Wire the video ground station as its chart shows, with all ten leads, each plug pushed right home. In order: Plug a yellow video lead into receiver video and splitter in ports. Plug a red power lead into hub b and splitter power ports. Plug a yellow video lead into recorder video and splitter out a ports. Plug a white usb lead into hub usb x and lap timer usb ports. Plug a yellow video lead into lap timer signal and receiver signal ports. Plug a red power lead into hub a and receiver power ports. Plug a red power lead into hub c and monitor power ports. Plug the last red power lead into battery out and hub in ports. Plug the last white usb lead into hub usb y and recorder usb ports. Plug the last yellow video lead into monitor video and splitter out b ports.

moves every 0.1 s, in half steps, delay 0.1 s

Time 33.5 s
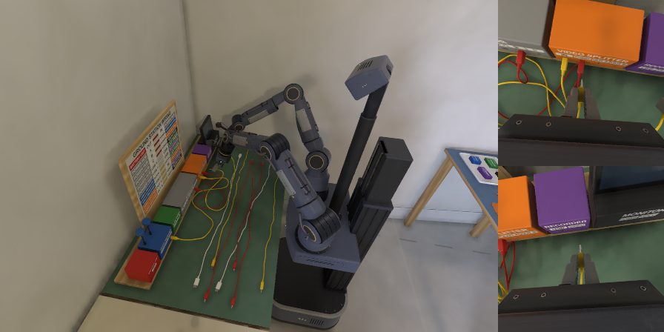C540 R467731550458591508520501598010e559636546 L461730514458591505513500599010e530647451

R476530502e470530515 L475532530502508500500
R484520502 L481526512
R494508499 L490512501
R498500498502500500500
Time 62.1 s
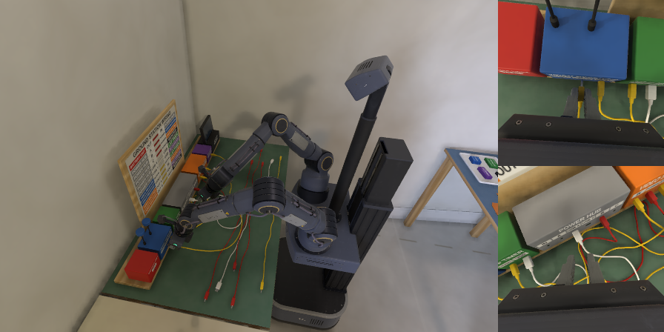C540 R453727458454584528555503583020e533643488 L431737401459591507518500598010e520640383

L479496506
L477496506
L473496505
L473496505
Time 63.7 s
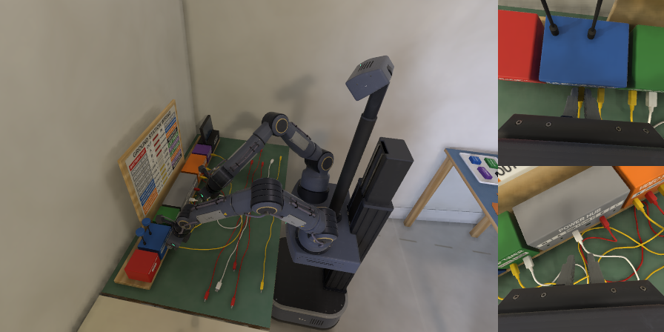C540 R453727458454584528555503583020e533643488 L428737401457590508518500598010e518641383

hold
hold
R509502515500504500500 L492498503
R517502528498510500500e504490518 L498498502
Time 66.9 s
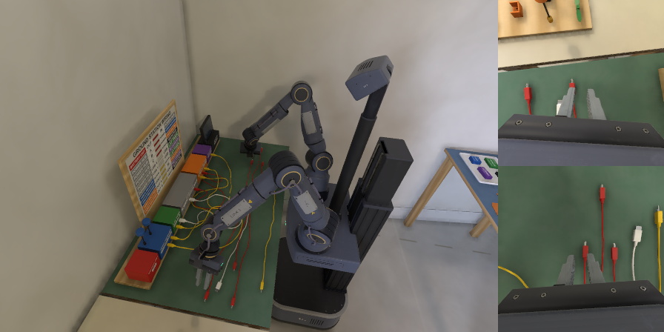C540 R511735547504590543600500491020e562625526 L468734358485591460406500535021e533628397

R511518513500512500500 L515520485500480500500
R507516507500508500500 L509520493500486500500
L504510498500494500500
R502502500 L502502500
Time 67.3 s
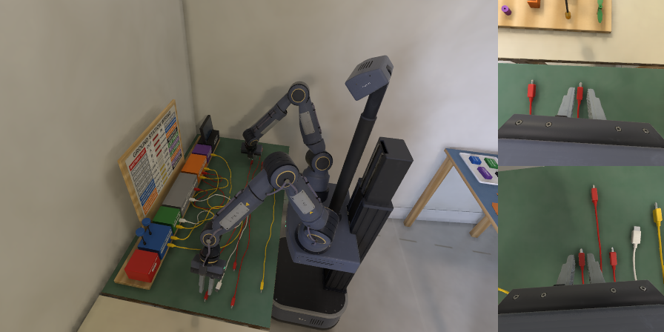C540 R513739550507591542599500483020e560626527 L471738355491591459402500522021e529630399

R502498500500500500500
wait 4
L502500498
hold
hold
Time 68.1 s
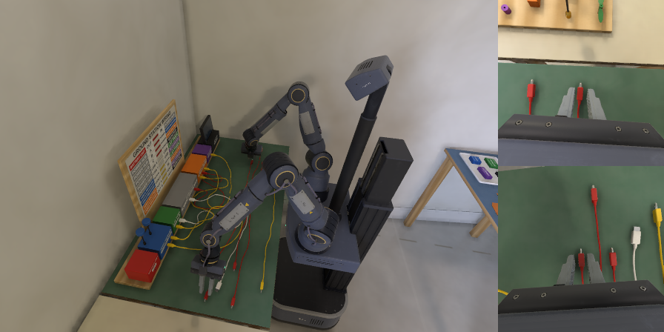C540 R513739550507591542599500483020e560626527 L471738355491591459402500522021e529630399

hold
R500518498500502500500 L502516502
R500534498 L504534502
R502534500500502500500 L502534500
R504526500 L502524500
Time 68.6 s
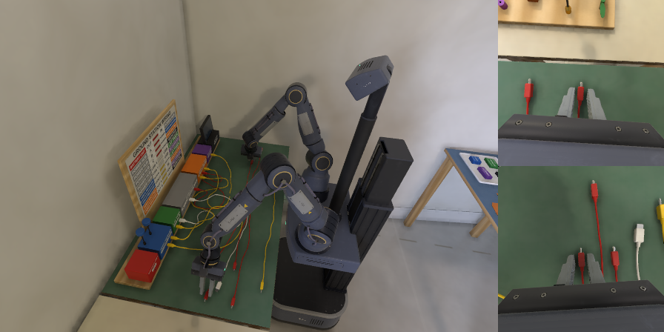C540 R513742549508590542598500482020e556628526 L471742355491591459402500522021e526632400

R504514500 L502514500
R502504500
hold
R502500500500500500479 L502498500500500500479
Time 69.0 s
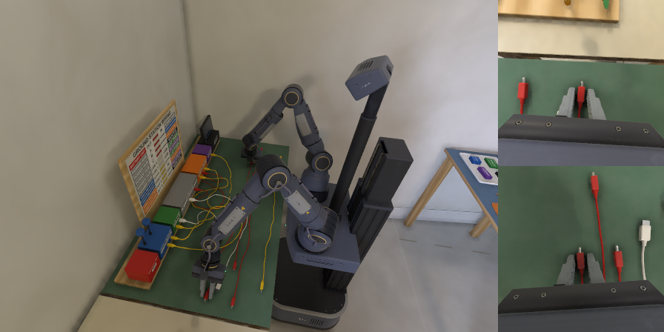C540 R513746549508591542598500482020e554629526 L471746355491591459402500522021e524634401

hold
hold
hold
R500500500
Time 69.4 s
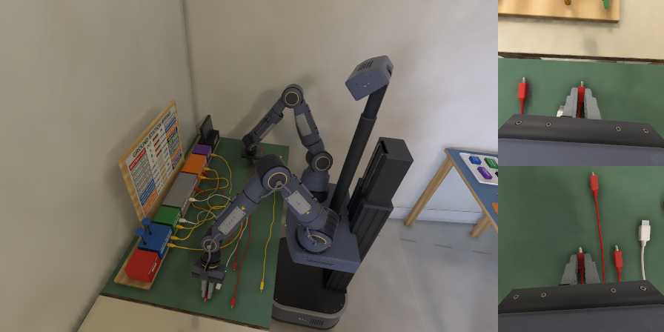C540 R513746549508590542598500481010e554629526 L471746355491591459402500522011e524634401

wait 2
R499474494500494500500 L501476506500506500500
R494450483500486500500 L501452514500514500500
R482448462500476502500 L496446520500522500500
R465458442500468500500 L486456525500530500500
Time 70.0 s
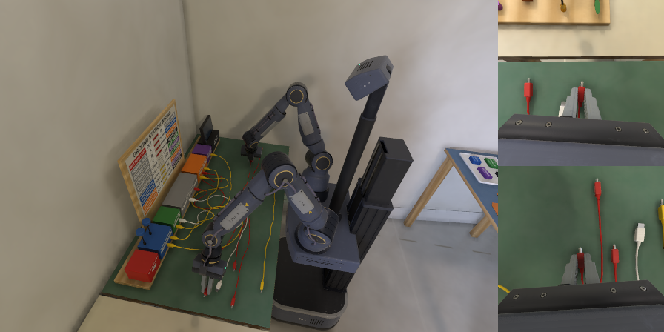C540 R512739547505591542599500489010e558627526 L471739357488591460404500529011e528630400

R453474429500462498500e495498487 L475472528500536500500
R445486420500460500500e479504484 L471486529500538500500
R445494420500464500500e474506479 L471494527500536500500
R446494418498462500500 L471494527500536502500
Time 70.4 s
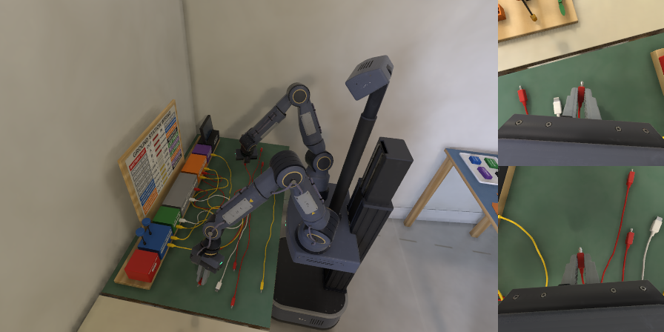C540 R501734531493590542598500517010e559625523 L465734364478591464416500554011e534627397

R446494418498462502500 L471494529500536502500
R444494418500462502500 L471494531500538500500
R444496416500462500500 L473494530500536500500
R448496419500462500500 L473492528502536500500
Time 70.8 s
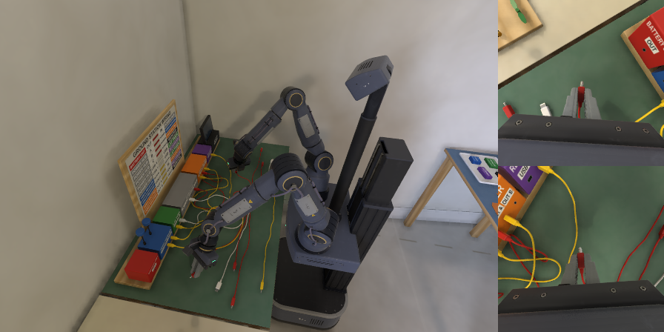C540 R488733512481591538589499545010e552627517 L458733370469591472434501575011e534627394

R448494419500462502500 L471492529502536500500
R446492418498462502500 L473494530500536500500
R446494418498462500500 L473494530500536502500
R448494419500462500500 L473492530500538502500
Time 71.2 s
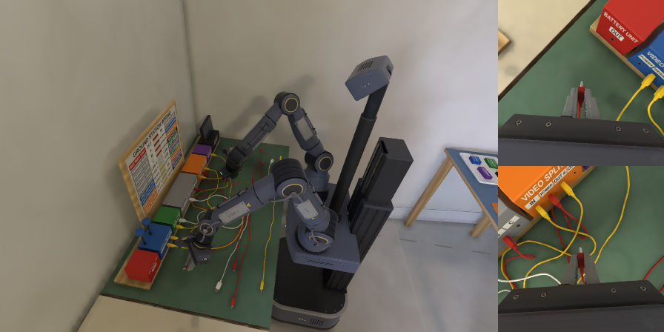C540 R476732494471591531573500569010e546631511 L452732376462591482457500590011e534628389

R448494417500462502500 L475492530500536500500
R446494416500462502500 L475492532500536500500
R448494419500462502500e462532482 L475494532500536500500
R448494417498462500500 L473494532500538500500
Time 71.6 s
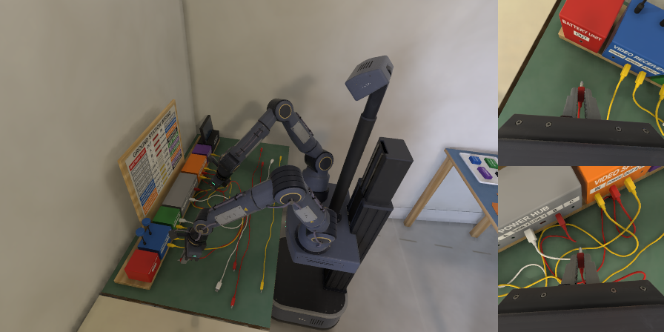C540 R464731476464591522550499587010e538636505 L446731383458591493484500599011e533630384

R448494419498462500500 L475494532502538500500
R449496423500464502500 L475496530502534502500
R448510439500470502500 L467510527500528502500
R450526461500480502500 L462528522500520500500
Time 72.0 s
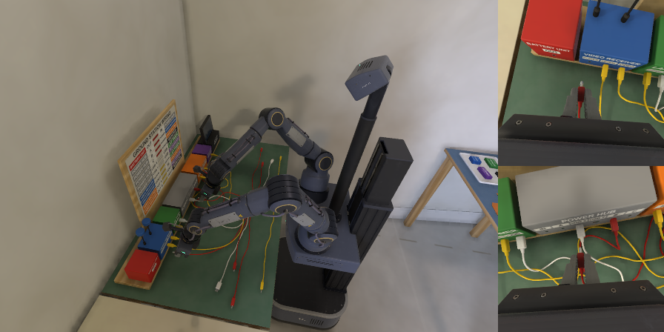C540 R452731458459591511524500597010e530644500 L439731389458590505511500599011e530633379

R459532484498490502500 L466532515500510500500
R474526497 L479524508
R490514503 L492510503
R500504504500500500500
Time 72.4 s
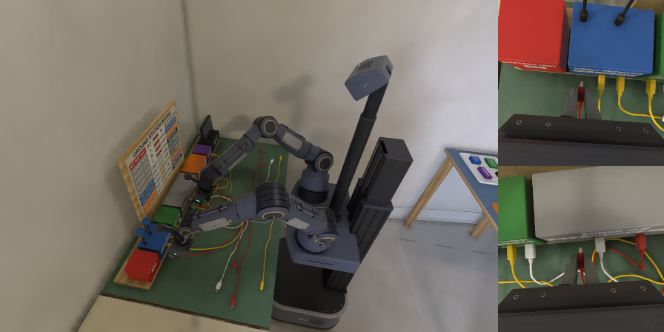C540 R444737454458591507518500598010e524652497 L433737392459591508517500598011e522640378

L502498500
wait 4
L502496502
hold
hold
L502498502
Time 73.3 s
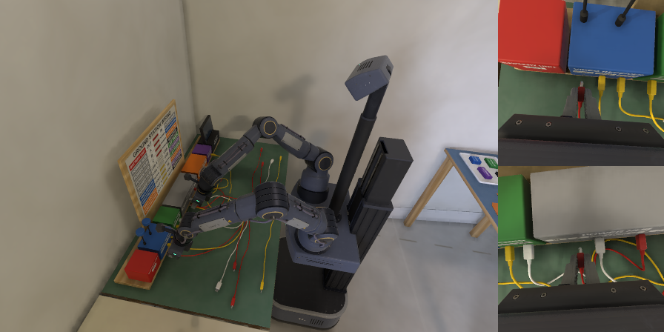C540 R444738454458591507518500598010e523653497 L432737392458591508517500599011e522640378

hold
R500498504 L500498502
R493498505 L494500503
R487498505 L487500505
R486500503 L485498505
R486500503 L485496505
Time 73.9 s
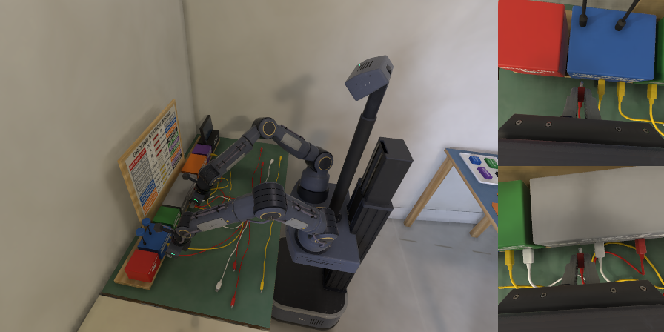C540 R442738455459591507518500598010e523654497 L430738392459591508517500599011e521641379

R485498505 L487498505
R485498507 L485496505
R483498506 L482496504
R481500506 L480498504
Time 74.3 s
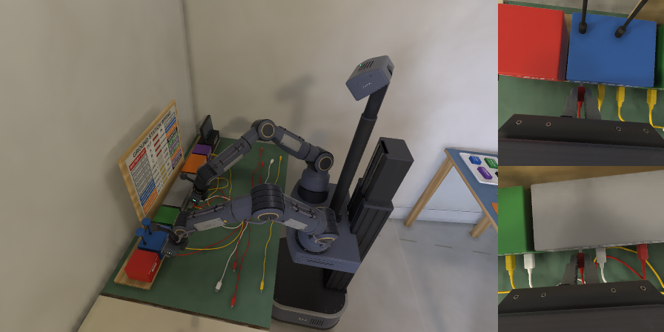C540 R440738455459591507517500598010e521656496 L428738393460591507517500599011e519643379

R479500506 L478498504
R479500508 L477498506
R483500506
hold
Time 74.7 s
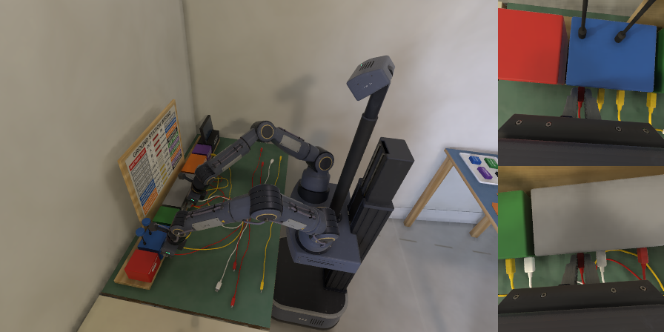C540 R438738455460591507517500598010e520658496 L427738393460591507517500599011e517644380

hold
R493500505 L492498503
R500500504 L498498502
R502500504 L502498502
R504498502502500502511 L504498502500500502511
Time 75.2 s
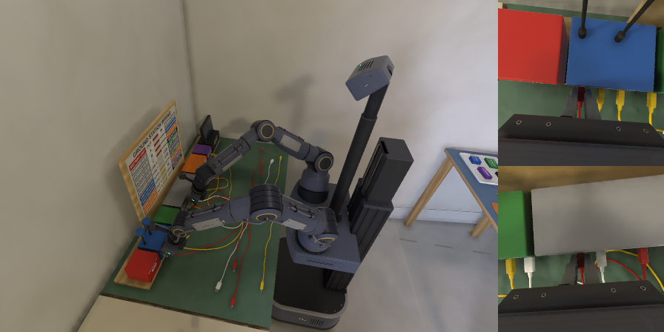C540 R438738455459591507517500598010e521657496 L427738393459591507517500599011e518644380

hold
hold
hold
hold
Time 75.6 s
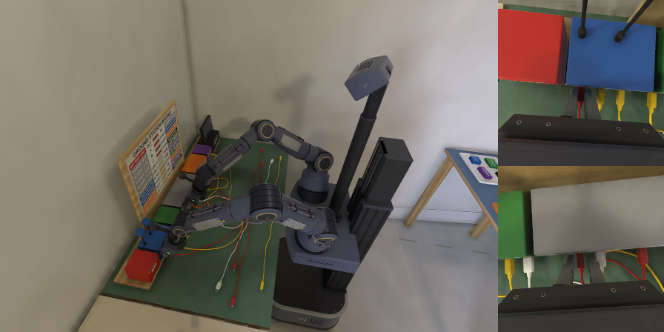C540 R438738456458591508517500598021e521656496 L427738393459591507517500599015e518643380

L502496500
R504494500 L502492498
R510476503 L508478499
R521456508498504500500 L516462500500498500500
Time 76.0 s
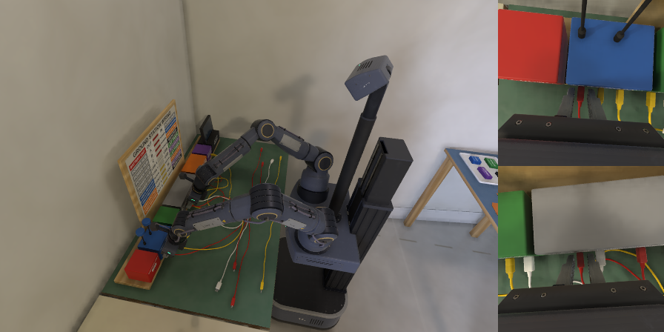C540 R439737456458591508517500598021e521656496 L427737393459591507517500599022e518643379

R539456536498512500500 L530458497500488500500
R556470568500522500500e536450542 L543464494500478500500
R562488586500528500500e538452546 L549480495500472500500
R562498590500530500500e538456542 L549496495500468500500
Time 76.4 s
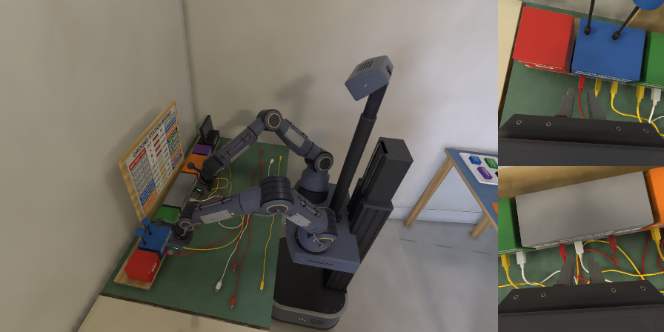C540 R448729465459590512529500596021e528647502 L434729392458591503506500600022e525636381

R563502595500532498500 L549502495500466500500
R563504593500532498500 L549504495498466500500
R563504593500530500500 L549502495498466500500
R562502590500530500500 L547502495500468500500
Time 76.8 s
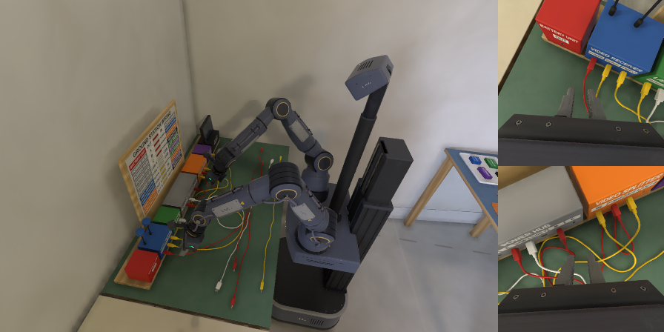C540 R461730486463591521550500586021e537637510 L445730390458591492480500598022e531630388

R563502591500530498500 L547502495500468500500
R565502591500530498500 L549504495500466500500
R563504591500530500500 L551502495500466500500e518488522
R562504590502530500500 L549502493500468498500e518490520
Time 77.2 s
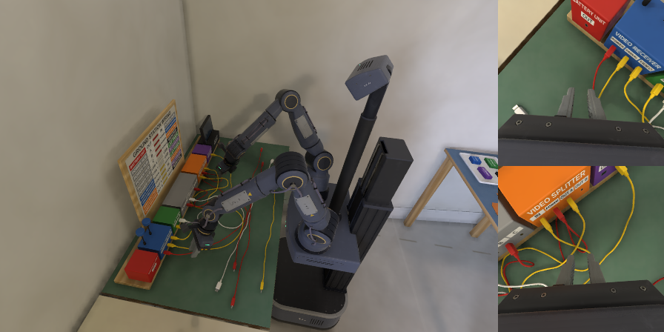C540 R475731506469591528569501573021e547630517 L455731389461590482456500590022e536626394

R562502588502530498500 L549504493500468498500e516492524
R565502591500532498500 L551504495500466500500e516490526
R566502589500532500500 L551502495500466500500e516490524
R565502591500532500500 L551502495500466500500e514492521
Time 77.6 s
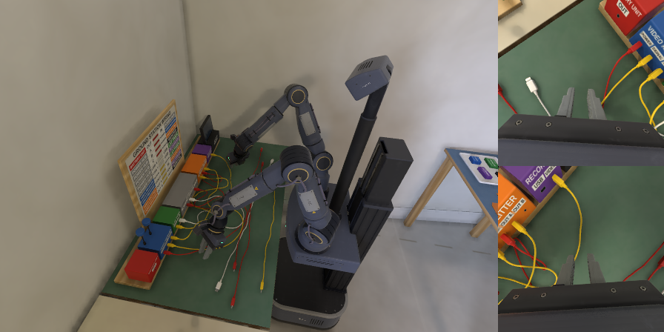C540 R489732526477591535584500555021e556627523 L466732388468591473435500576022e540624399

R562502588500530500500 L549504495500468500500
R562504588500530500500 L549504495500468498500
R564504589500530500500 L551502495500466498500
R564502587502530498500 L551502495498466500500
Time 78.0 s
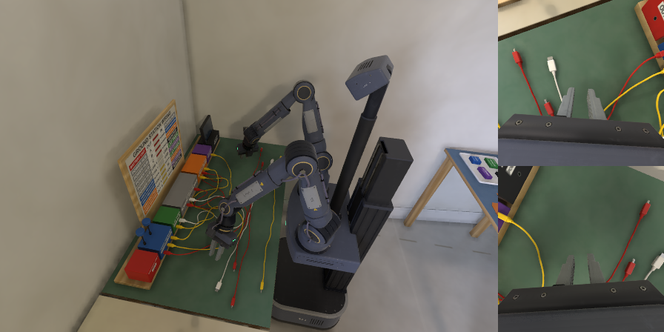C540 R502733546485591539594501533021e565624529 L476732387476591466418500558022e544622403

R566502589502530498500 L551504495498468500500
R564502587500530500500 L551504497500468500500
R564502587500530500500 L551504497500468500500
R562502584500530500500 L547504495500468500500
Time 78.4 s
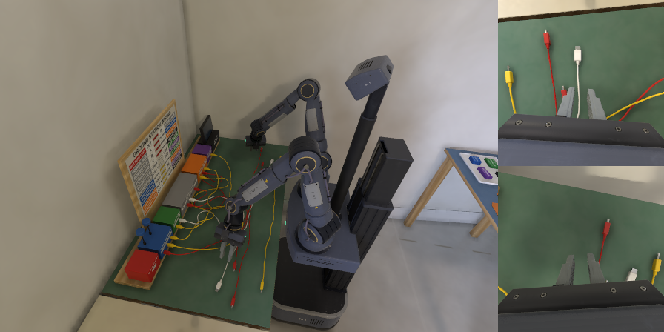C540 R516733565495591542599500511021e572624533 L487733386485590460406500535022e547621406

R555508574502528500500 L537512496500472500500
R545514559502526500500 L526518497500478498500
R529520535500520500500 L516520498500482498500
R515520515500514500500 L508518499500488500500
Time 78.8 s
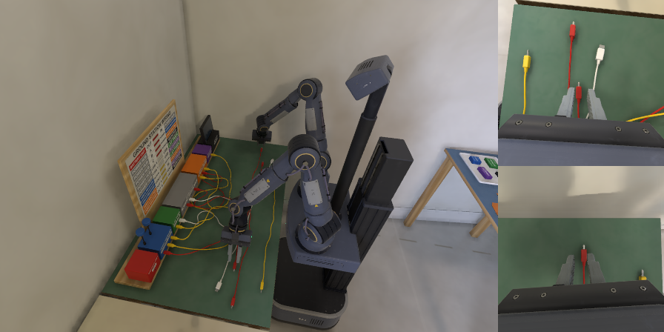C540 R527736580504591542600500490021e574624536 L494736385493590458401500516022e547621410

R506512505 L504512500
L502504498502498500500
hold
hold
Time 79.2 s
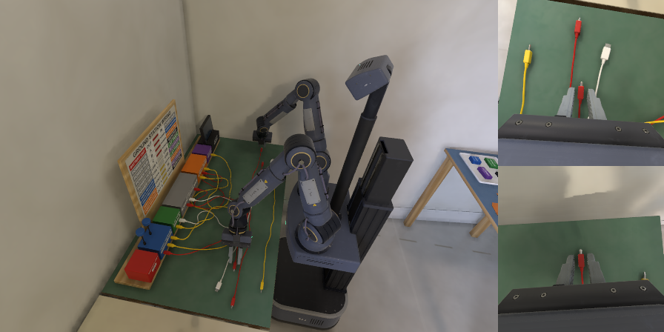C540 R528739581506591542599500486021e571625536 L495739385495591458401500512022e544622412

L502498500
hold
R500498496
R498500496500502500500
hold
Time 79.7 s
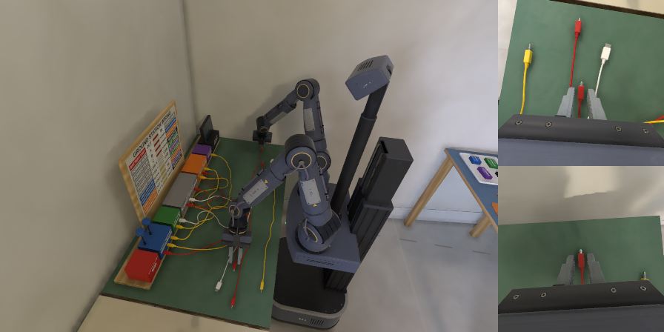C540 R528739581506591542599500486021e571625536 L495738385495591458401500512022e544622412

R500498498
hold
hold
R502516500e489508509 L500516498500498500500
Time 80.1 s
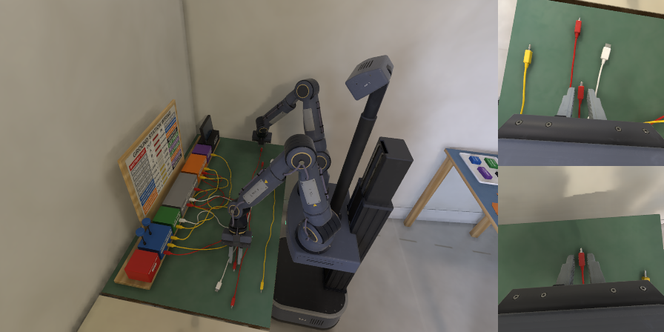C540 R528739581506591542599500485021e571625536 L495738385495591458401500512022e544622412

R502534500500502500500 L500534498
R502536500 L500536498500498500500
R502524498 L502526498
R504512498 L504514500
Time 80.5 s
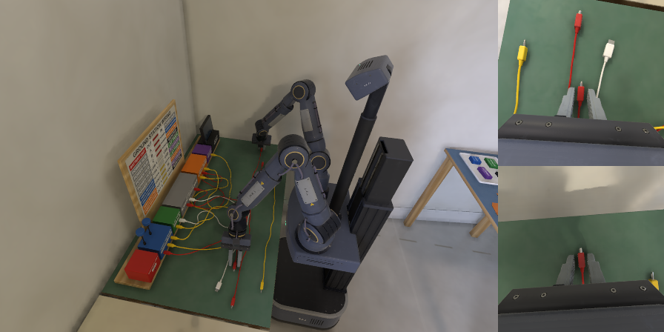C540 R528744581507591542599500485021e566628538 L495744385496591458401500511022e539625415

R502502498 L502504500
hold
R500498498500500500478 L502500500500500500478
hold
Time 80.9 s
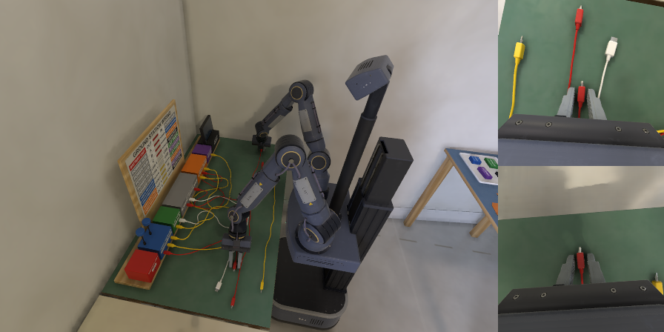C540 R528746581507591542599500485021e565628538 L495746385496591458401500510022e537626416

hold
L502500498
hold
hold
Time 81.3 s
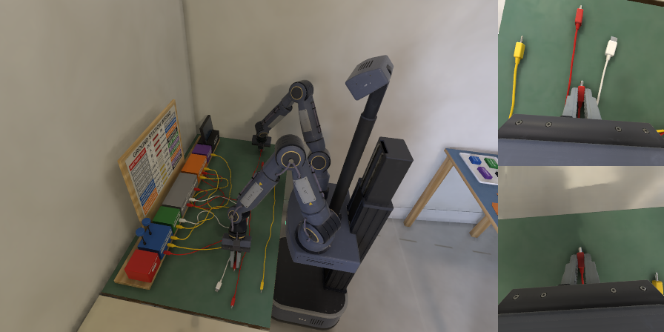C540 R528746581507591542599500485010e565628538 L495746385496591458401500511011e538626416

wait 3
R501478494500494500500 L500476504500506500500
R497456488500488500500 L499454514500514500500
R487446487500478500500 L493446535500524500500
R473452487500470500500 L483454555500532500500
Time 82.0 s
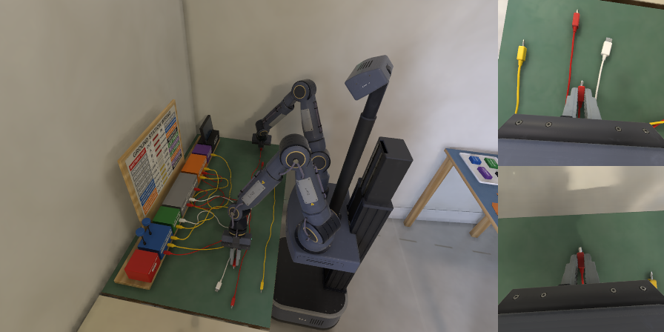C540 R527742579505591542599500489010e569626537 L495741386494591459401500516011e543623414

R463470492500468500500 L473472570500534500500
R456486496502466500500 L468488577500536500500
R454494498500466500500 L468496577500536500500
R454494498500466502500 L468494579500536502500
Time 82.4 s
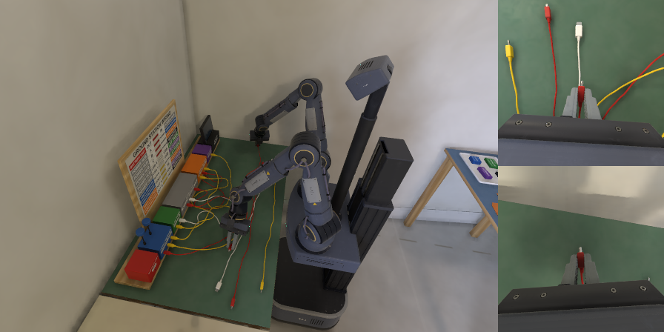C540 R520735578495591542599500513010e574625536 L489735401484591461408501540011e548621414

R454494498500466502500 L468494581500538502500
R454492498500466500500 L468494579502536500500
R454492496500464500500 L468494579502536500500
R454494496500464502500 L470496579500536500500
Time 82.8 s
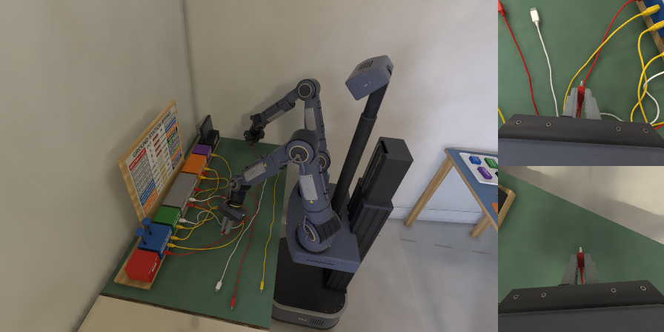C540 R509734577484591539592500538010e572626538 L482733419473590467423500564011e547622420

R456494496500466502500 L470496581500536500500
R456494496502466500500 L468494579502536500500
R454494496502466500500 L468494581502538500500
R454494496500466500500 L470494581502536500500
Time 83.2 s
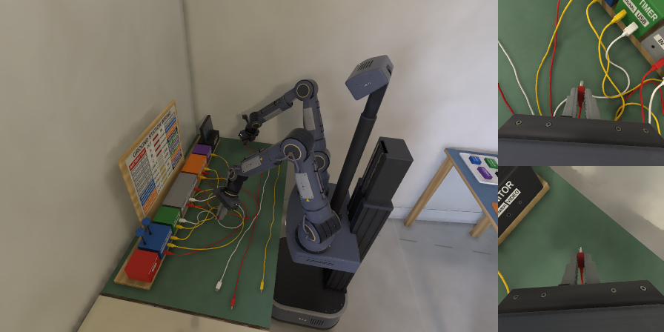C540 R499733577474591533579500562010e571627540 L475733437465591476443500582011e544624424

R456492496500466500500 L470494581500536500500
R458492494500466502500 L470494579500536500500
R456494494500464502500 L470494581502536502500
R456494494500466500500 L472494580502536502500
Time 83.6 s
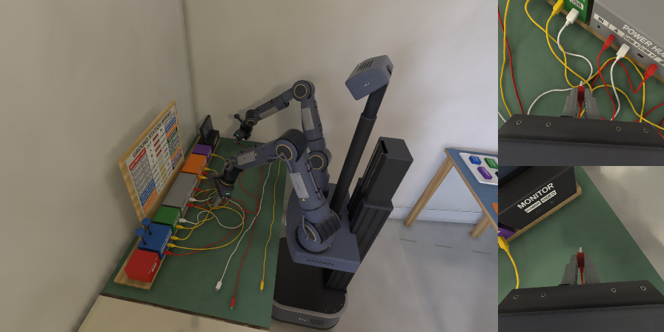C540 R489732576466591525560500580010e569631545 L468732456460591486469501595011e539628428

R454492494500466500500 L470494581502538500500
R456492494500466500500 L470494579502536500500
R456494494500464500500 L470494581500536500500
R456498496500466502500 L470498579500534500500
